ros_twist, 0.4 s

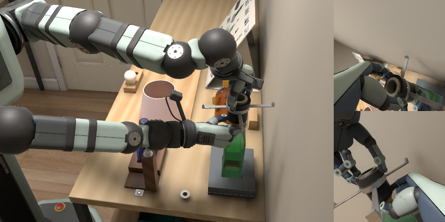R 662 243 987, 25 95 -20, 97 -25 -1, 14, tips 13 21 104, 13 58 105, 5 38 53, -8 36 47. L 665 248 1050, 1 -1 -100, -12 -99 0, 50, tips 13 -7 105, 20 -69 106, 5 -70 106, -8 -34 55. Base. Camera 829 -372 1545, -38 67 -64, 89 46 -5

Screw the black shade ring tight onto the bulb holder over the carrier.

right_twist: {linear: {x: 0.000, y: -0.001, z: 0.000}, angular: {x: 0.00, y: 0.00, z: 0.00}}
right_gripper: {position: 0.000}
right_thumb: {thumb_x: 0.000, thumb_y: 0.000, thumb_z: 0.000}
right_index: {index_x: 0.000, index_y: 0.000, index_z: 0.000}
right_middle: {middle_x: 0.000, middle_y: 0.000, middle_z: 0.000}
right_ring: {ring_x: 0.000, ring_y: 0.000, ring_z: 0.000}
left_twist: {linear: {x: -0.005, y: 0.002, z: 0.000}, angular: {x: 0.02, y: 0.00, z: -1.08}}
left_gripper: {position: 0.031}
left_thumb: {thumb_x: 0.001, thumb_y: -0.043, thumb_z: -0.007}
left_index: {index_x: -0.001, index_y: 0.025, index_z: -0.003}
left_middle: {middle_x: -0.001, middle_y: 0.025, middle_z: -0.004}
left_ring: {ring_x: 0.000, ring_y: 0.001, ring_z: -0.006}
cmd_vel: {linear: {x: 0.000, y: 0.000}, angular: {z: 0.000}}
